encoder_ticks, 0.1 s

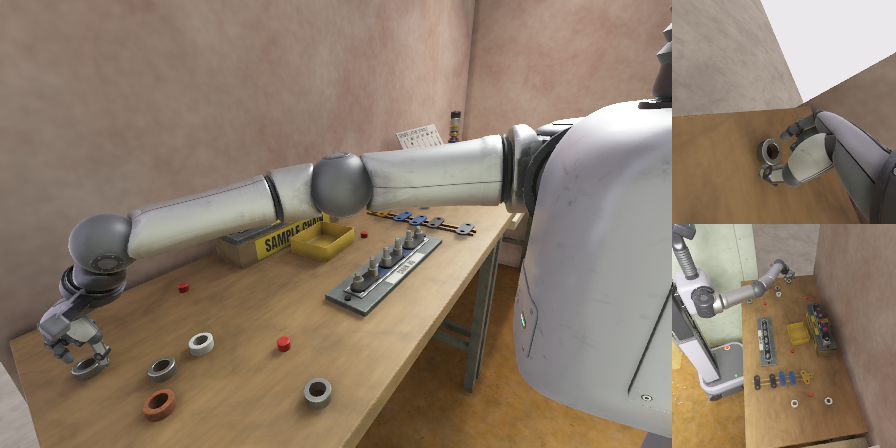R joints 85 -4 87 45 -115 -55 42, 650 124 25, 0 -1 -100, 96 27 0, 29, tips 13 10 104, 13 68 105, 5 36 63, -8 34 56. Torso joints 701. Base. Camera 175 265 340, 40 -83 -38, -91 -41 -6
3016,2008,3035,2560,736,1424,2521,29,13,10,104,13,68,105,5,36,63,-8,34,56,701,0,0,2048

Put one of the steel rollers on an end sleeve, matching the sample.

3006,2005,3028,2553,733,1436,2523,28,13,12,104,13,66,105,6,36,62,-8,34,56,701,0,0,2048
